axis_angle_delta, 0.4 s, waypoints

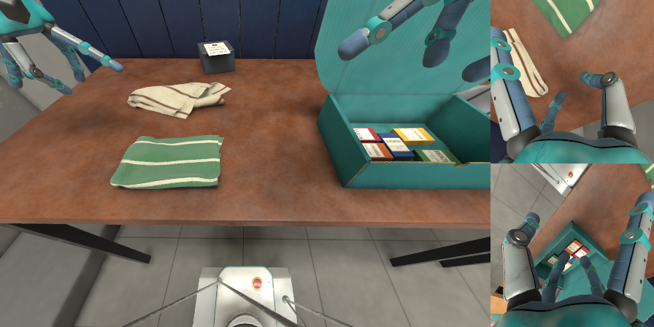R 296 -177 231, 2 -1 -100, 100 -5 2, 79, tips 0 -66 124, 95 0 109, 0 27 123, -14 0 122. L 462 329 138, 0 -8 -100, -99 -12 1, 34, tips 0 24 123, 96 0 108, 0 -24 123, -94 0 111. Base. Head 0 52. Camera 151 0 287, 62 0 -79, 0 -100 0

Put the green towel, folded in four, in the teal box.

right position: 0.5 6.4 -1.4; rotation: 0.13 -0.47 -0.87 4.0; gripper: 5.2; thumb: 0.0 2.5 0.0; index: 0.1 0.0 -0.2; middle: 0.0 -0.2 0.0; ring: -8.2 0.0 -1.4
left position: -3.0 -2.5 -0.3; rotation: 0.37 -0.32 -0.87 6.4; thumb: 0.0 0.0 0.0; index: 0.0 0.0 0.0; middle: 0.0 0.0 0.0; ring: -0.4 0.0 -0.4
base: 0.0 0.0 0.0
